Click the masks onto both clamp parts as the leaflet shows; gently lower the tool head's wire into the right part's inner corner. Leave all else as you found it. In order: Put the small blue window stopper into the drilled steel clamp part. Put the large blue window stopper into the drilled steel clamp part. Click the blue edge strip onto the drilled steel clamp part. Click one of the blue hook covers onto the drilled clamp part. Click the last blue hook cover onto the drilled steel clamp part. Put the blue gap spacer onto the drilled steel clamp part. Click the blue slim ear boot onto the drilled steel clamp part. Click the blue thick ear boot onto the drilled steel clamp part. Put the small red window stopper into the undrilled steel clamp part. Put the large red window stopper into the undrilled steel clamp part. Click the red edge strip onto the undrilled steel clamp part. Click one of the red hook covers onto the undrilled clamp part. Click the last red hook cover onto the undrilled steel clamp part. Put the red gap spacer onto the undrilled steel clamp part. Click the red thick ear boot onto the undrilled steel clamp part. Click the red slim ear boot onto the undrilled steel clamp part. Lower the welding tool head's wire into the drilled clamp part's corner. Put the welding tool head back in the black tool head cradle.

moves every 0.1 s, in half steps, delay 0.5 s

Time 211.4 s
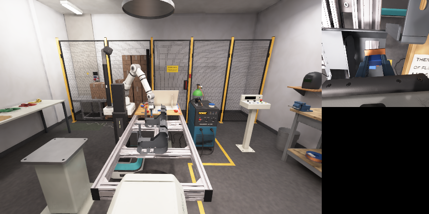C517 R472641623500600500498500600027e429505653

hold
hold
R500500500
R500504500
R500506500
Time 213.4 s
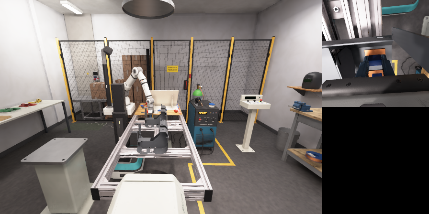C517 R470653622500600500505500600027e435512648

R500500500500500500513
hold
hold
hold
hold
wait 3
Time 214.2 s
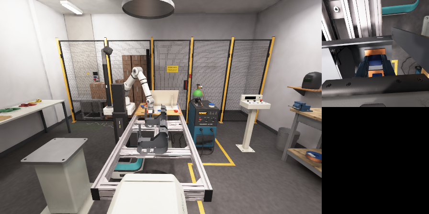C517 R470653621500600500505500600038e435512648

R498486501
R501470502
R508446512
R517428523500498500500
R529414539500496500500
R535412550500496500503
R540412556500496500500
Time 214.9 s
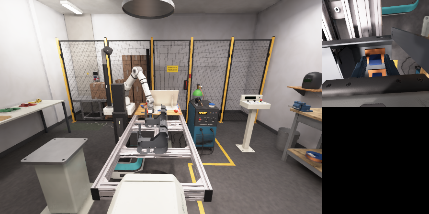C517 R470650622500600500505500600040e433510649

R541414560501494502500
R541414563503492501500
R539416564502494499500
R536416563500494500500
R535416565500494500500
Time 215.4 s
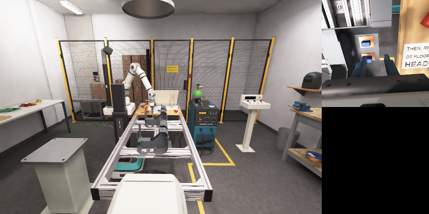C517 R478629632501600499502501600043e425499663

R536416567500494500500
R532418569502494499500
R533420571503494501500
R534422572503494501500
R535424574500494500500
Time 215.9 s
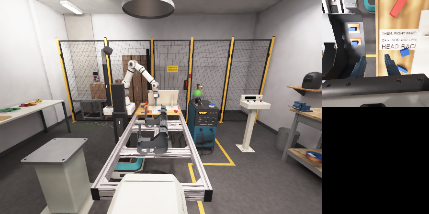C517 R487607648500600499496501600043e418492676

R534426577500494500500
R534430581500494500500
R536438585502492499500
R538448590502492499500
R540460594502494499500
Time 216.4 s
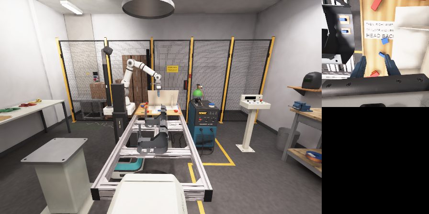C517 R496586667500600500491500600043e412489684

R542478599500494500500
R543498601501494502500
R542520599500494500500
R541538596502494499500
R539556588502494499500
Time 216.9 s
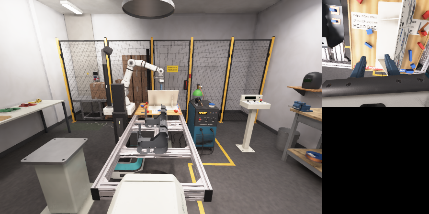C517 R505570690501600500485500599043e414489691

R537568580502494499500
R535580570502494499500
R534584563502494499500
R533588560500494500500
R532592558500494500500
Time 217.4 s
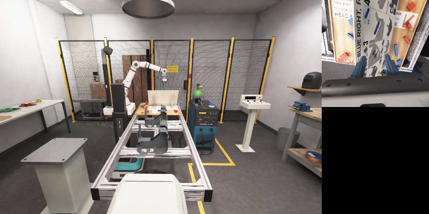C517 R516576715500600500479500598043e426495700

R530594554502492499500
R530594550502492499500
R529594548
R526594545499496498500
R521584536
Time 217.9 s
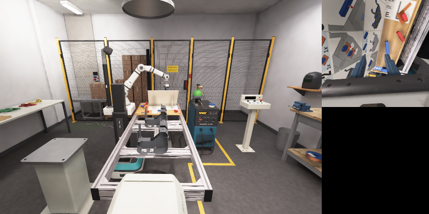C517 R524599732499600500474500597043e441506709

R516568525502498499500
R509548514
R503530507
R501514502
hold
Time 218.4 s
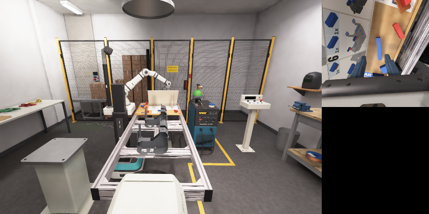C517 R531623744500600499470501595043e453520717

hold
hold
R496506500500500500494
R494516501
R491528500
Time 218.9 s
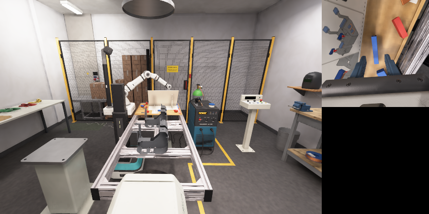C517 R532631746500600500469500595043e456525718

R493538499
R496540500
R498534501499500498500
R500522500
R500514500
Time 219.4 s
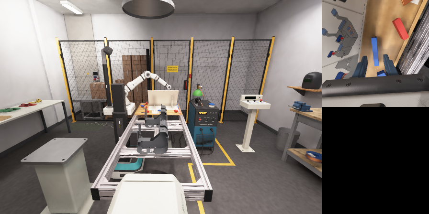C517 R531634746500600500469500595037e456526719

hold
hold
R500498500500500500463
hold
hold
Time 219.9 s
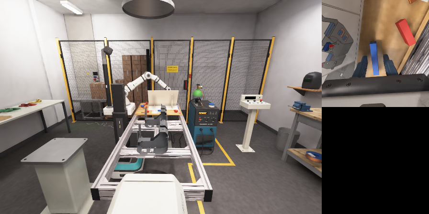C517 R530641746501600500469500595037e458529720

hold
hold
hold
hold
hold
hold
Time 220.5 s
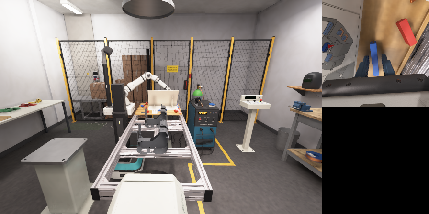C517 R530641746500600500469500595020e458529720

hold
R499486498
R498468496
R493440490500502500500
R486420480500508500500
R479402470500516500500
R474396464501524502500
R472394460499530503500
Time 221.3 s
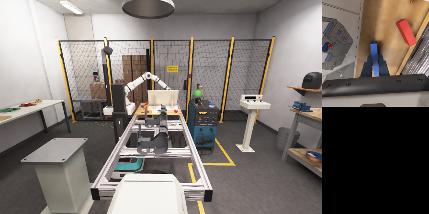C517 R530640746501600500469500595013e457527719

R471396456498534501500
R469398453500534500500
R468398451500534500500
R471400447501534502500
R470404446501532502500
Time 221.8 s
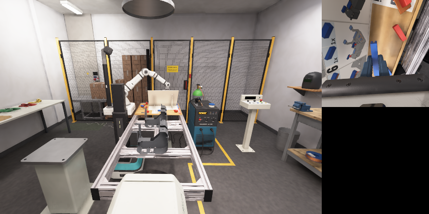C517 R526617739501600500482500598013e446512713

R467408438500532500500
R463414431498534501500
R463424422498534501500
R464436413500534500500
R461454403500532500500
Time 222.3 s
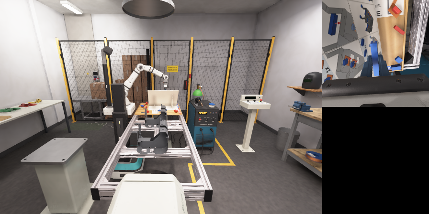C517 R518590726500600500513500599013e432499704

R459470398501532502500
R460494395501534502500
R461512394498534501500
R462528396498532501500
R463538398498532501500
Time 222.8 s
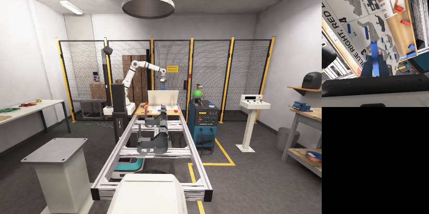C517 R510572709501600500539500592013e420492697

R467550401500534500500
R467556403500534500500
R467560407497532499500
R466562410497532499500
R465566412500534500500
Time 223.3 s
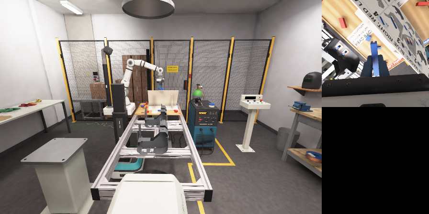C517 R499572679500600500567500575013e410488688

R464568413500534500500
R463570416498532501500
R460572419498532501500
R455572424500534500500
R450574426500534500500
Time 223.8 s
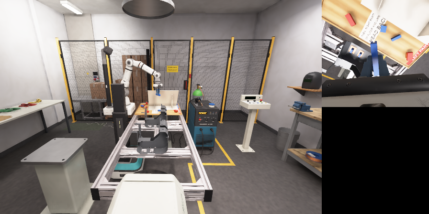C517 R491587654500600500586500551013e411489680

R441572435497532499500
R433572443497532499500
R425570453500530500500
R422568461500526500500
R435566475500516500500
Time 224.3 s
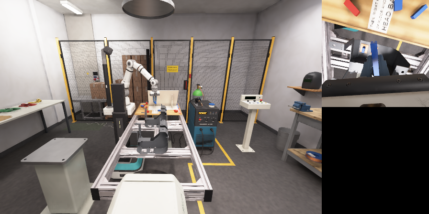C517 R480606633500600501597500523013e416492669

R456562486498508501500
R477548493
R492532497
R498516501
hold
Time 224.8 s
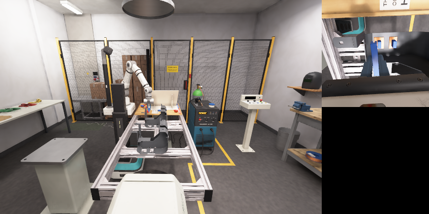C517 R462625620501600500600499497013e416496658

hold
hold
R500500500
R498504501
R496508502
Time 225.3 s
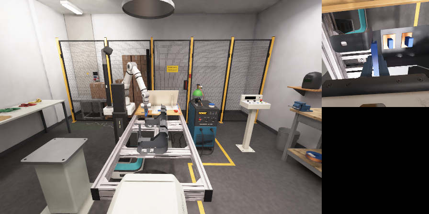C517 R458634618500600500600500495013e419499654

R495510503
R496510502
R499510503
R499508503
R498508501
R500510500
R500510500
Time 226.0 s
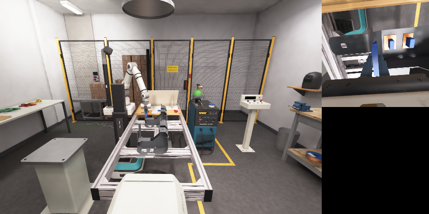C517 R457636619500600500600500495013e419500654

R500510500
R500510500
R500510500
R500510500
R501510502
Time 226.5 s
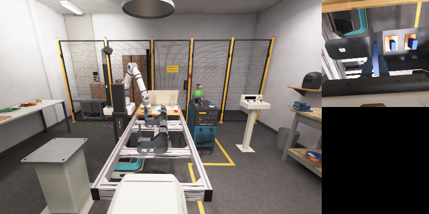C517 R457639619500600500600500495013e421501652

R501514502
R501518502
R502520504
R502500499500500500500
R501500502
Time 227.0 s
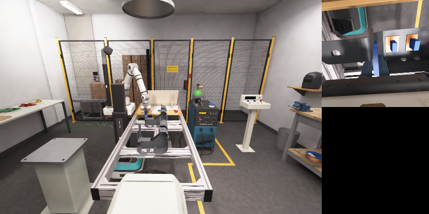C517 R457641619500600499600500495013e422502651

hold
hold
hold
hold
hold
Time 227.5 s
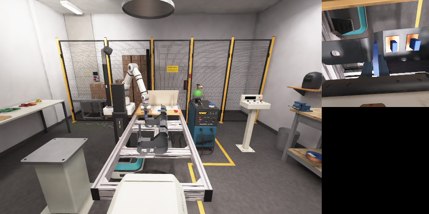C517 R457641619499600499600501495013e422502651

R502498504501498497500
R502496504
hold
R502498504
R502500504
hold
hold
R501500502500500500500
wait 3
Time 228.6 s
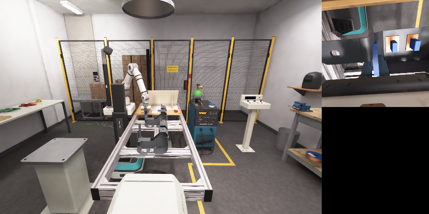C517 R457641619499600499600501495013e422502651

R500500500
hold
hold
hold
R500500500500500500513
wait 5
R501486502
R504472503501498497500
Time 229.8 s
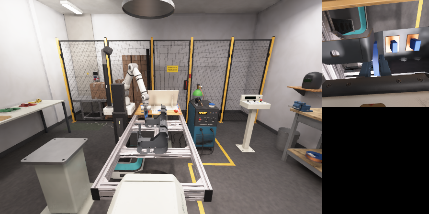C517 R457641619499600499600501495026e422502651

R511458506501492497500
R520456506500484500500
R533466509500474500500
R539482513500466500529
R542490518500462500500
R542492524500460500500
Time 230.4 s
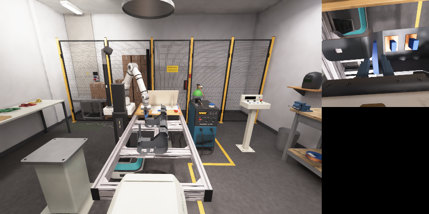C517 R457637619501600500600499496026e419500654

R539492530500460500500
R534492535500460500500
R529492537500462500500
R526492541500462500500
R524492542500460500500
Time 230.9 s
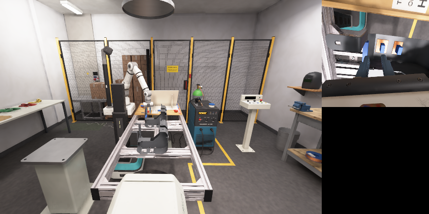C517 R466631622501600500597499523036e421499658

R522492543500460500500
R520494543500460500500
R520496543500460500500
R519496546500460500500
R519496546500462500500
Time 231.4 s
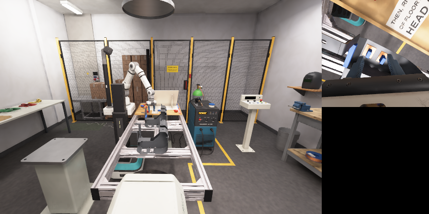C517 R474629632500600500583500556055e424498664

R519496544500462500500
R519498544500460500500
R520498543500460500500
R521498545500462500500
R521498545500462500500
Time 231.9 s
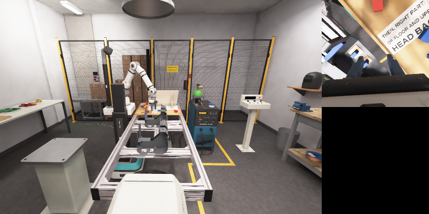C517 R479628643500600500557500582055e425497670

R520500543500460500500
R522500543500460500500
R524500542500460500500
R525500544500460500500
R524500542500462500500
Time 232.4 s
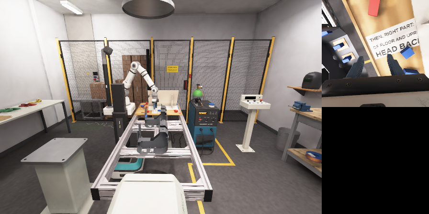C517 R485627655501600500525500597055e428497675

R523500540502464499500
R524500537502466499500
R523506535500472500500
R519512531500482500500
R512518521500490500500
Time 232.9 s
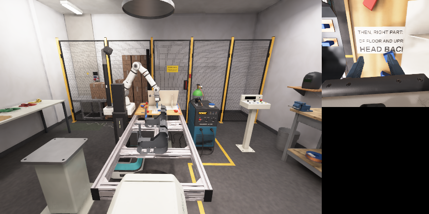C517 R490627666501600500489500599055e431498680

R506520508
R501514502
hold
hold
R500500500
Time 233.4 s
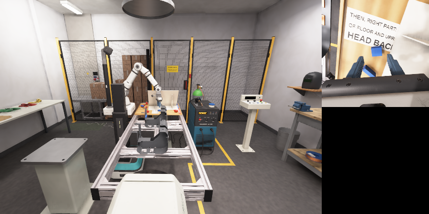C517 R496629675500600500466500594055e435500683

hold
R499506498500502500500
R496514497
R496528497500502500500
R499538498
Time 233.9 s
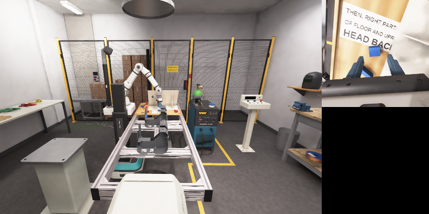C517 R496631676501600500465500594055e436501683

R499538498501502502500
R500532500
R500522500500500500500
R498514501
hold
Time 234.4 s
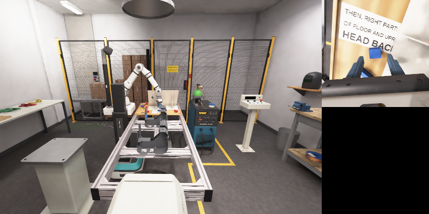C517 R496635675501600500466500594055e439504683

hold
hold
R500500500500500500460
R500500500500500500460
R500500500500500500460
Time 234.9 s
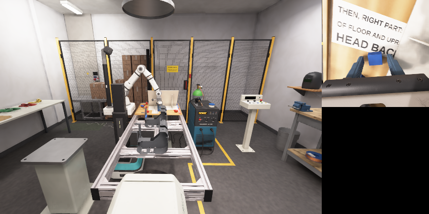C517 R495642675500600500466500594055e443506682

R500500500500500500460
R500500500500500500465
hold
hold
hold
R500486500
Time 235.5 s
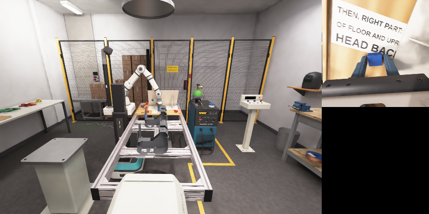C517 R495642675500600500466500594032e443506682

R499474498
R489458492500502500500
R475450481500506500500
R455448461500512500500
R437454446500516500500
R426456437498518501500
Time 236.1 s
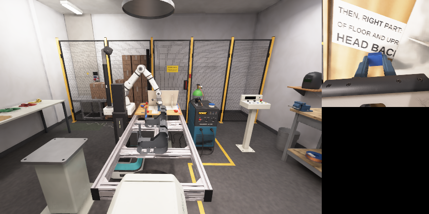C517 R495639675500600500466500594031e441505682

R421454435498518501500
R421452435499518503500
R421452435501518502500
R424452436500518500500
R424452436498520501500
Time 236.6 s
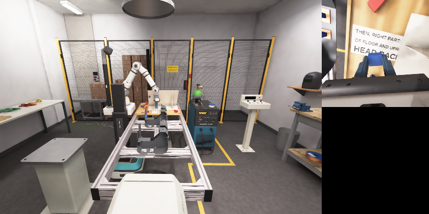C517 R483627664501600500477500597031e426496679

R424454436499518503500
R428458437499518503500
R439466445499514503500
R452478454498510501500
R470502470498506501500
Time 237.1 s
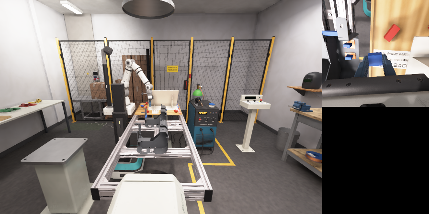C517 R463615648501600501493499600031e406488677

R483524482
R492530493
R496526497500502500500
hold
R500504500500500500500
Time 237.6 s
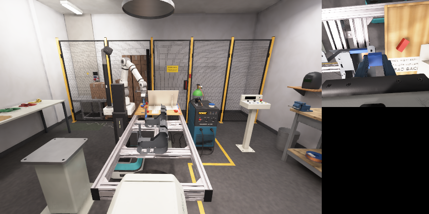C517 R449608635501600500504500600031e396485677

hold
hold
R500502500
R501506502
R499508503
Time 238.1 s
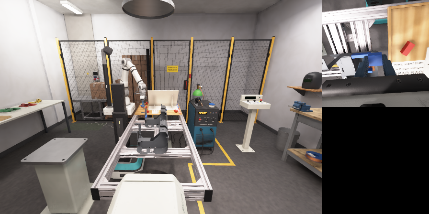C517 R448613634500600500505500600031e399486674

R499508503
R498508501
R498510501
R498510501
R500510500
R500510500
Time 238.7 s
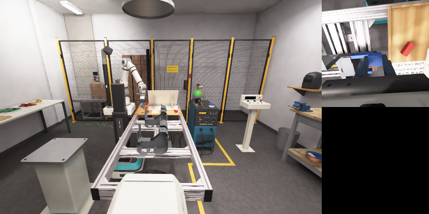C517 R448615634500600500505500600031e400487674

R500510500
R501510502
R501514502
R501518502
R501522502
